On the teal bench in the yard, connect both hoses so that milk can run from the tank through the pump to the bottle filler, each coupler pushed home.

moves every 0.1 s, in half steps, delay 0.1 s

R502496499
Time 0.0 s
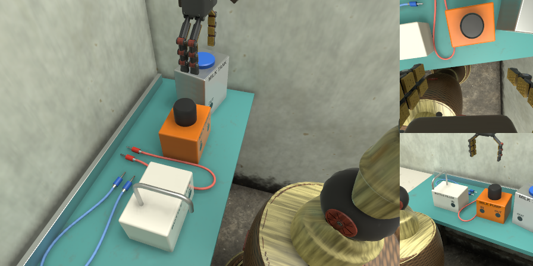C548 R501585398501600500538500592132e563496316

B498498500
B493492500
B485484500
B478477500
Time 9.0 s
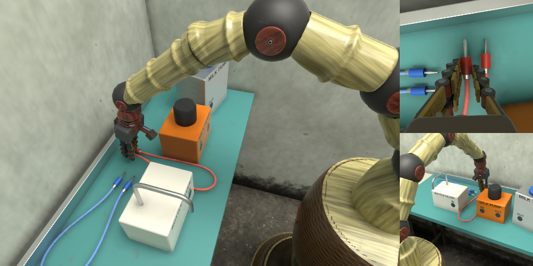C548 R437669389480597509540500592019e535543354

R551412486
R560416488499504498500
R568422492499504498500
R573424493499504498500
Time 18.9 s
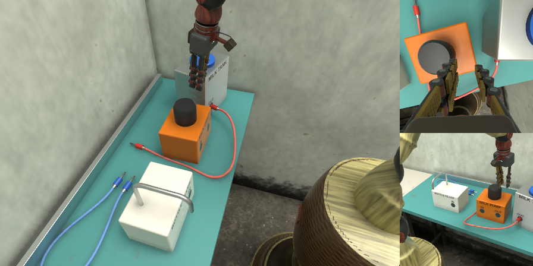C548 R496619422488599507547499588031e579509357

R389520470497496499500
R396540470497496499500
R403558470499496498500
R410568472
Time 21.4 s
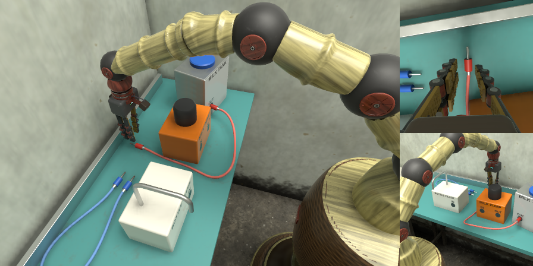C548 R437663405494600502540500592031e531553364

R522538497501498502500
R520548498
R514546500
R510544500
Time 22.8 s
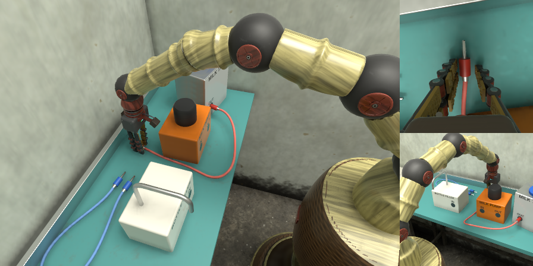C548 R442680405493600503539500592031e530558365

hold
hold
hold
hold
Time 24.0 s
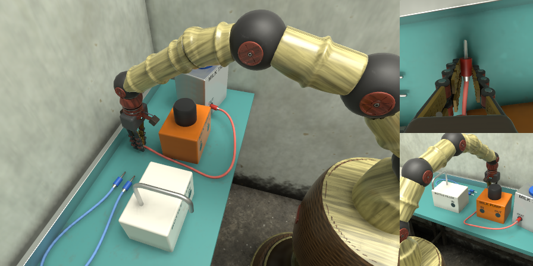C548 R441676404494600503539500592019e530556365

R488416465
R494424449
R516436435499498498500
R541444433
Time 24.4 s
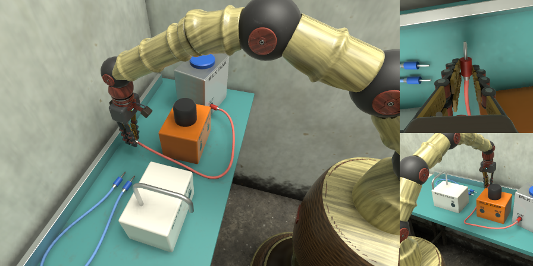C548 R439660396494600503538500592019e533547360

R565450436500496500500
R579452445
R586456452497496499500
R588460458
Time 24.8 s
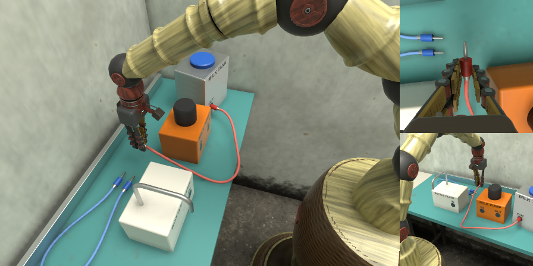C548 R453650382493600504536499593018e544532351

R590464462498498497500
R593468465499496496500
R598470469
R601474474499496498500
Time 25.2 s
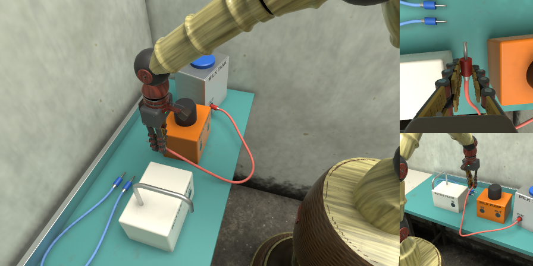C548 R471644374494600503534500594018e558519345

R603478480
R603484484499496498500
R604494491
R604506499499496498500
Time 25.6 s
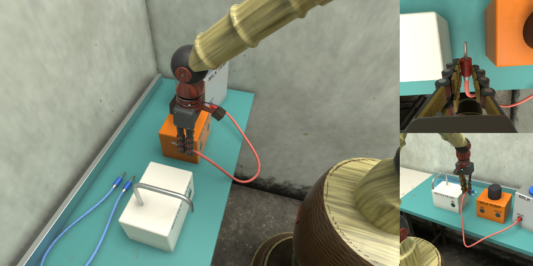C548 R492640369493600502531500595018e575509340

R602520510
R595534522501496497500
R583550532e507502517
R570560541501498497500e491510526
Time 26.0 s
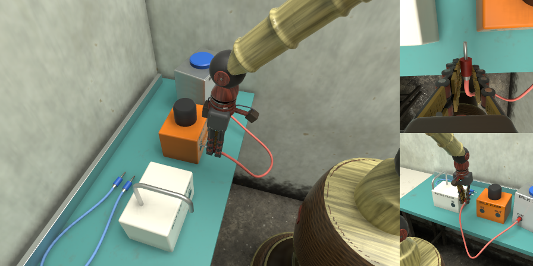C548 R513646372493600502528500596018e587506339

R554568550e476520536
R539570553500498500500e466530543
R519564548e459530546
R501552540502498499500
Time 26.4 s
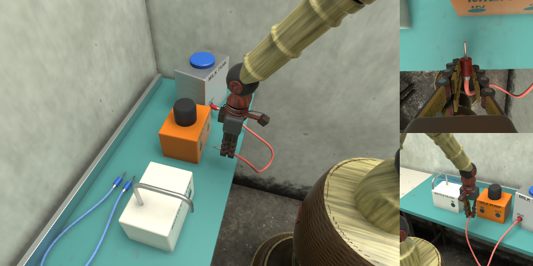C548 R523661382494600501527501596018e584509346

R488536528
R483520517
R488506508
R497498502
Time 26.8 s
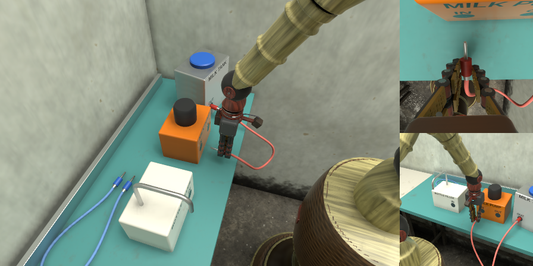C548 R520668387495600501527500596018e577514353

hold
hold
hold
hold
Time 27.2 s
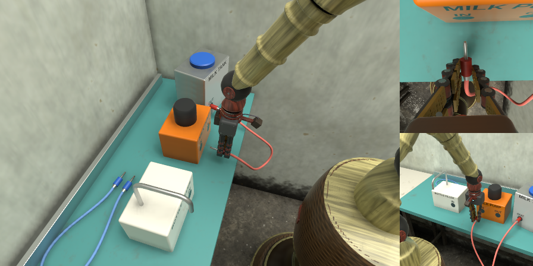C548 R520668387495600502527500596018e576515353

R502498499
hold
hold
R502496499
hold
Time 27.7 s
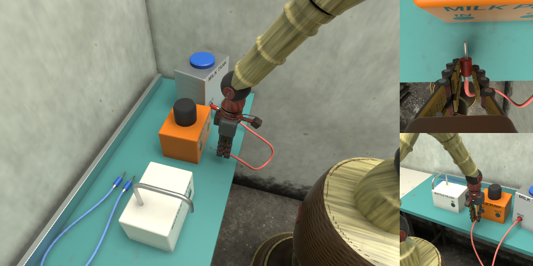C548 R520668387495600502527500596018e576515353

hold
R500496500499500498500
R496496501498500494500
R491494501498500490500
R487494502495502486500
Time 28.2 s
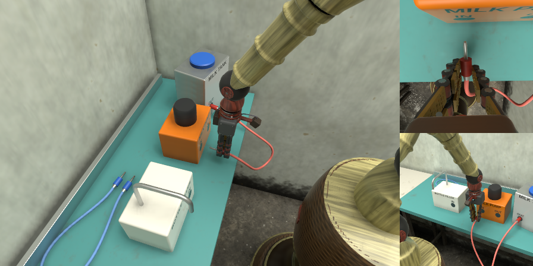C548 R519668387496600501527500596018e575515353

R483492504496502483500
R479492505496502483500
R477492506495502486500
R477494506496502488500
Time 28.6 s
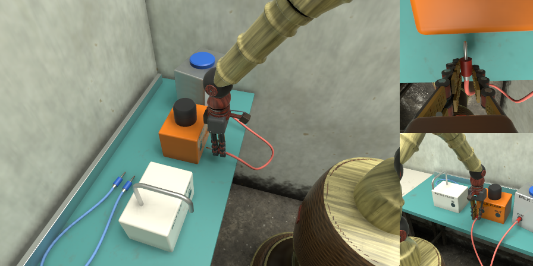C548 R515667388508600498528500596018e569518355

R479496505
R482496505499500498500
R488496504
R490496502
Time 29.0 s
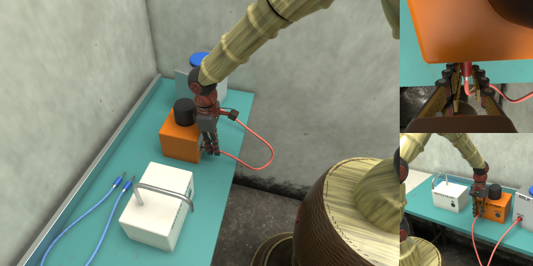C548 R511667389514599496529500596018e563521357

R491494501
hold
hold
hold
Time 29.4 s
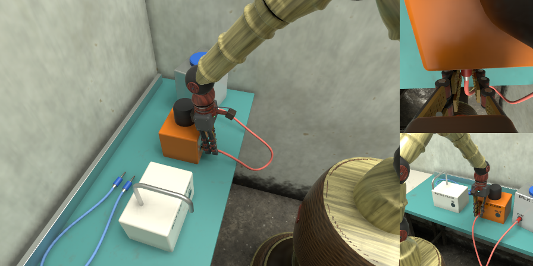C548 R509667390514599496529500596018e562522357

hold
hold
R502494499501498504500
R501496497503498508500
R499494498504500512500
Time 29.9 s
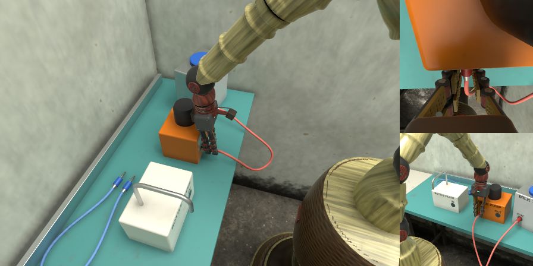C548 R509667390513599496528500596018e563521357

R499494498504500517500
R497492499503498515500
R497490499504500512500
hold
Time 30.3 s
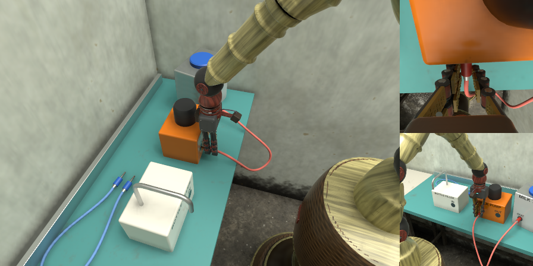C548 R509667390505600499529500596019e566520356

R496492501
hold
hold
hold
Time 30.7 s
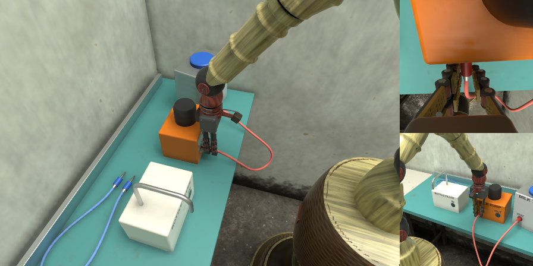C548 R509667390504600499529500596018e567519356

hold
hold
hold
R467492508503498508500
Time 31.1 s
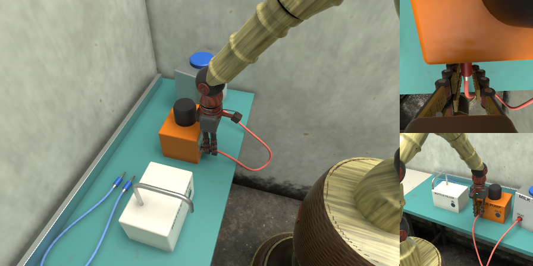C548 R509667390503600499529500596018e567519356

R443492515502498510500
R449494514
R464494508
hold
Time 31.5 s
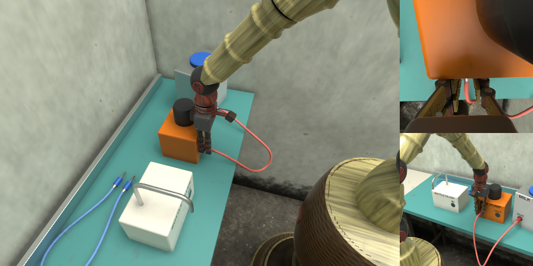C548 R504667391501600499528500596019e564521357

hold
R486494507
hold
hold
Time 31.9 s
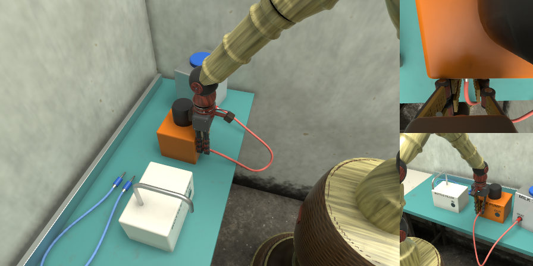C548 R502667391500600500529500596018e564521357

hold
hold
hold
R496494505501500502500
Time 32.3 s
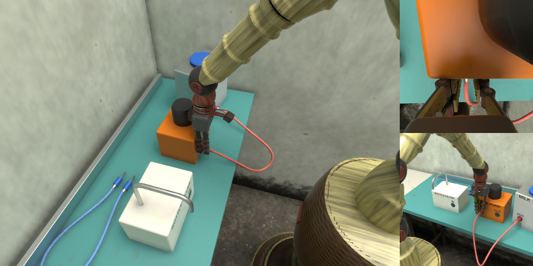C548 R502667391500600499529501596019e563521357

R502496503500500500500
R508496502
R516496499
hold
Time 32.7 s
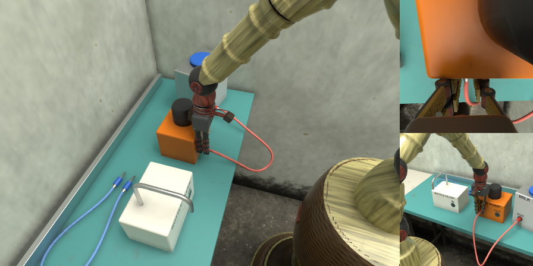C548 R502667391500600499529501596018e564521356

hold
R509496499
R502496499500500500516
hold
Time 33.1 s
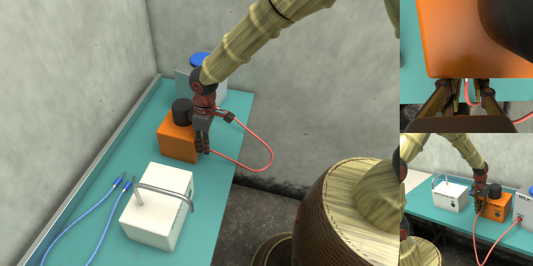C548 R502667391500600499529501596018e565520356

hold
hold
R500498500
hold
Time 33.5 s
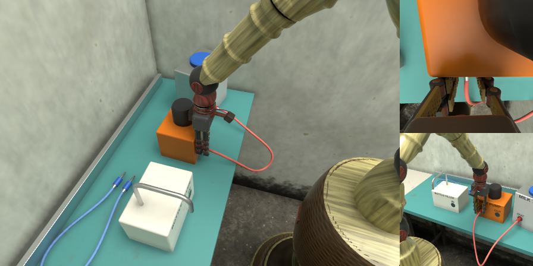C548 R502667391500600499529501596034e565520356

R501498502
hold
hold
hold
R506478498
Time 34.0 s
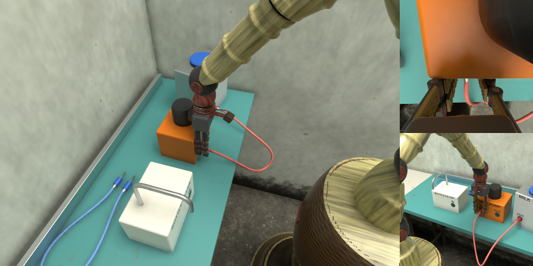C548 R502667391500600499529501596035e564521356

R508458494500504500500
R512434482500512500500
R513424469500520500496
R504426453501530502500
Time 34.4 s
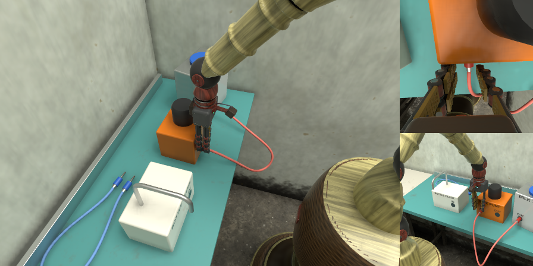C548 R503658388500600500534500594035e569516353

R492442440501542502500
R470456436501550502500
R449464440499554503500
R426466454501556504500
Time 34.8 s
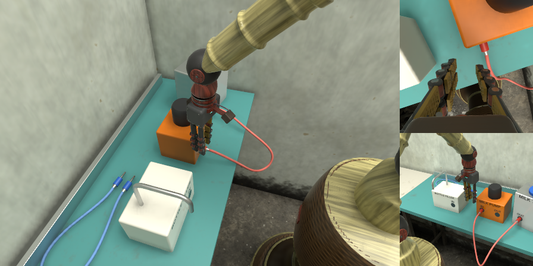C548 R499647376498600502562500579031e575510345

R414466464502556503500
R401466474502556503500
R393470479501556502500
R389478484502556503500
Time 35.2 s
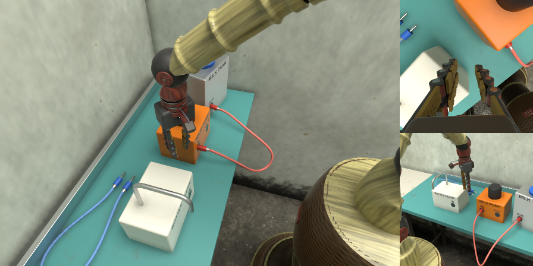C548 R480640369498600505588499548031e567512341

R389488484502556503500
R394502484502556503500
R399520485504556502500
R408544483504556502500
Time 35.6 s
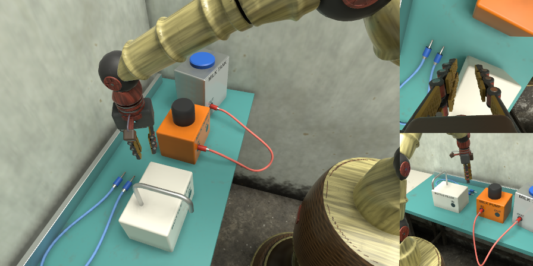C548 R456639366500600508600499509031e551522340

R416562480504554502500
R433574481504550502500
R447574483504542502500
R470562489501530502500
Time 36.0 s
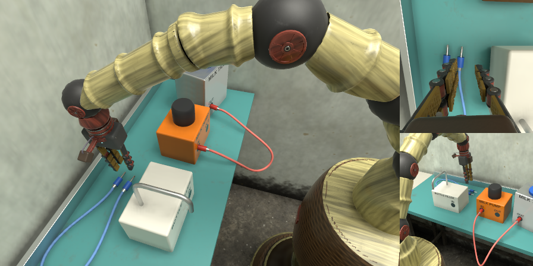C548 R439653362504599511596499471031e533538339

R487544495499518503500
R499520498499508503500
R503504501
hold
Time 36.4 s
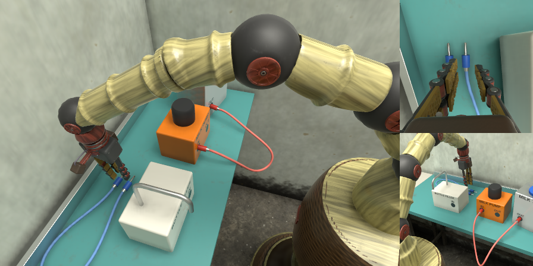C548 R435662360505599510592499460031e527547339

hold
hold
hold
R504496502
R507494503
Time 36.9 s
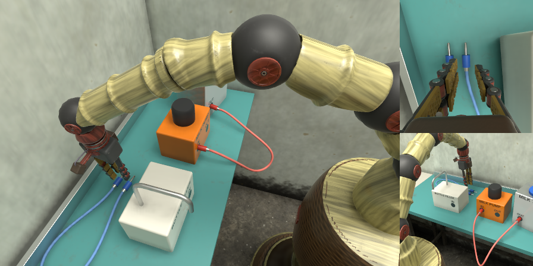C548 R435662360505599510592500460031e527547339

hold
R504496502
hold
hold
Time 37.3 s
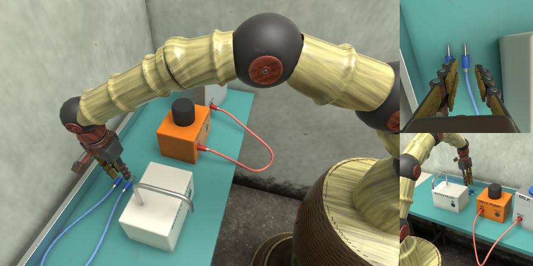C548 R436661361505599510592500460031e527547339

R502506499
R502516496
R503532493
R500540493501500502500
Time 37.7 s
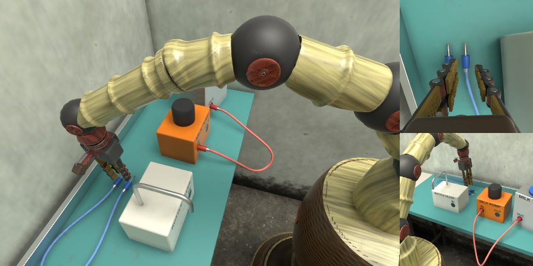C548 R436664360505599510592499460031e526548339

R501546494
R502546496
R503540501
R503532501
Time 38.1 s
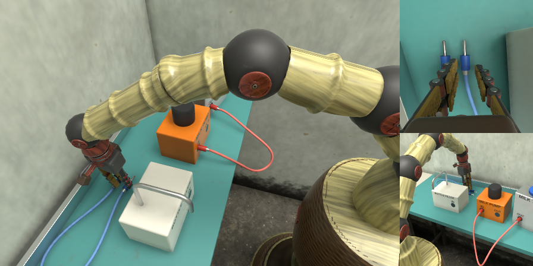C548 R435674359505599511592500460031e524553339

R504522502
R504516502
R503506501
R503500501
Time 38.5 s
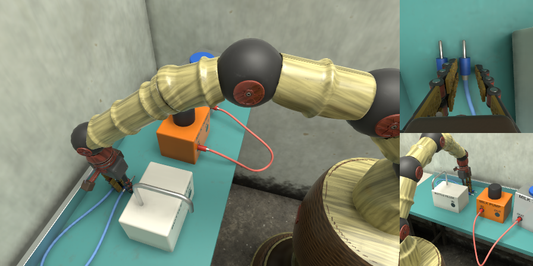C548 R435680359505599511592500460031e522557339

hold
R503496501500500500469
hold
hold
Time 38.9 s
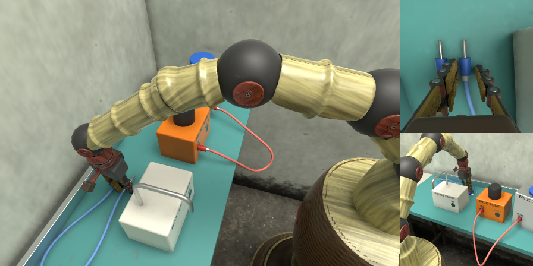C548 R435680359505599511592500460031e522557339

hold
hold
hold
hold
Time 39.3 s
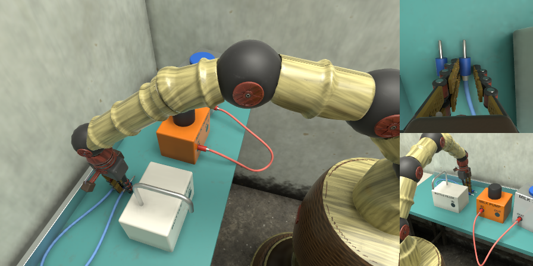C548 R435680359505599511592500460020e522557339

hold
hold
hold
hold
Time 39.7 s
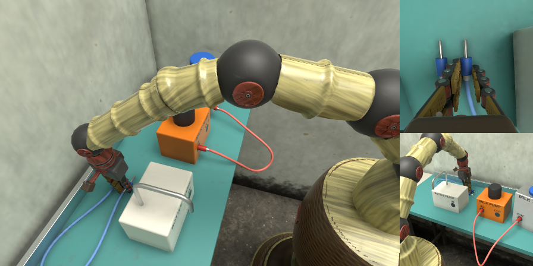C548 R435680359505599511592500460018e522557339

hold
R502478503
R503460508500498500500
R504436519498494501500
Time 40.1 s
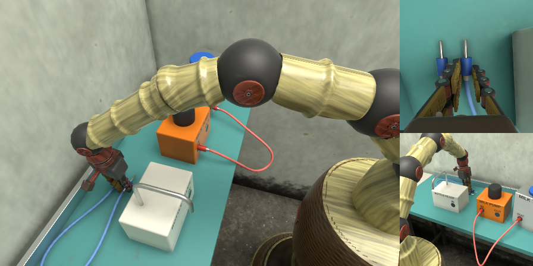C548 R435678359505599511592500460018e523556339

R506426533500488500500
R504416548500484500500
R507418559500482500500
R507422570500480500500
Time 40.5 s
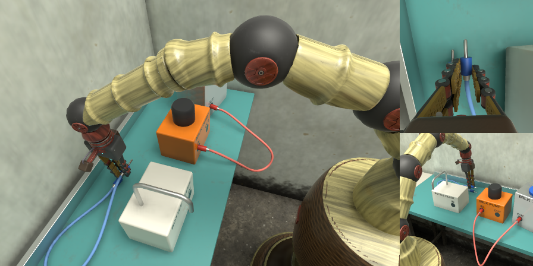C548 R436663367503599511595500469018e527549341

R511426575500478500500
R513430579500476500500
R517434581500474500500
R521438583502474499500
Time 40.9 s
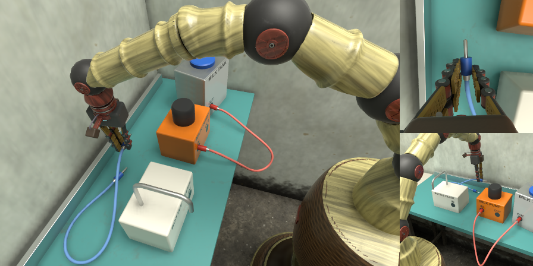C548 R437648382501599511599500485018e532542348

R522438584502474499500
R527442584500472500500
R534446584500470500500
R541446581500470500500
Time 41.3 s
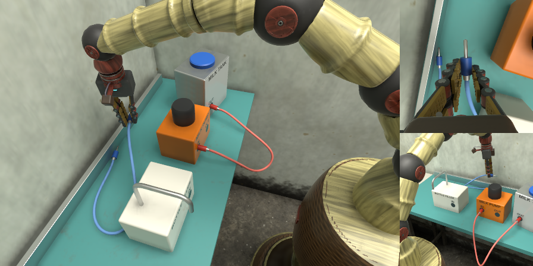C548 R442637400499599511600500505018e537538355

R547446579500470500500
R559450571502470499500
R569452564503470501500
R581458551501470502500
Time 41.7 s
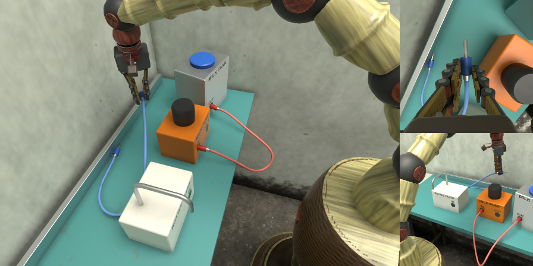C548 R453627416497599511596500527018e545532362

R589464538500470500500
R598472525501470497500
R600478514501472497500
R602488503499474498500
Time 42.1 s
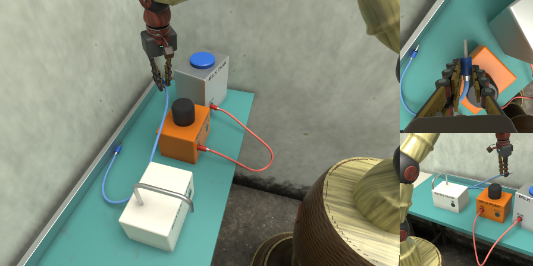C548 R471620423494599510588501548018e559521362

R601494495499476498500
R603504487501476497500
R602512483501478497500
R599520478501478497500
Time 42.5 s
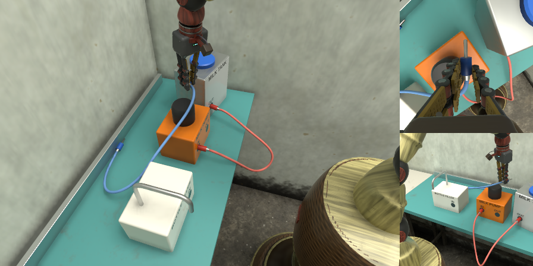C548 R493621422492599509578501562018e574511358

R595526476499476498500
R589538474499474498500
R585550475499474498500
R578562475501472497500
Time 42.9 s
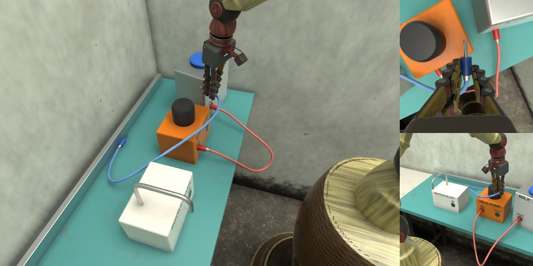C548 R512628417491599507566501575018e586506353

R569570477502472499500
R556578478500470500500
R545584481500470500500
R532590487499472498500
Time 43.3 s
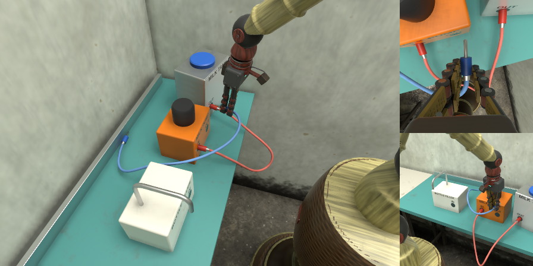C548 R525644412489599505548501587018e590507353

R519592492502474499500
R502580496502478499500
R489564498500482500500
R481542501501488502500
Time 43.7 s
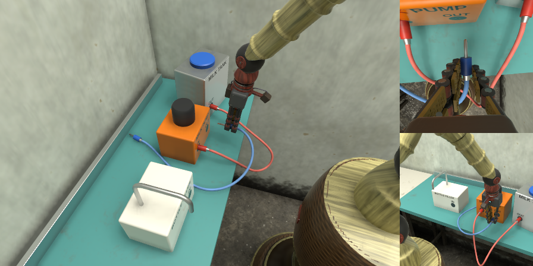C548 R527662411490599503533500595018e584513360

R484526501501494502500
R491508501
R497500499
hold
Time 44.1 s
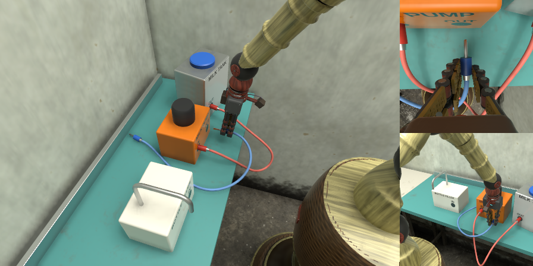C548 R524668411489599503528500596018e580517363

hold
R502496499
hold
R501496497
hold
R501496497
